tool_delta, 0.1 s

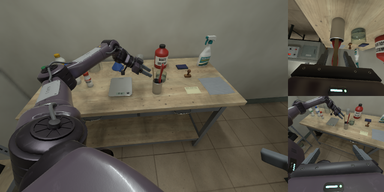R 250 196 91, -43 60 68, 84 -1 54, 110. L 34 423 629, 81 58 6, -8 1 100, 50. Camera 595, 0 71 70, 100 0 0

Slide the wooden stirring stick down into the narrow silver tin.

R500500500500500500500 L497500464500500500500
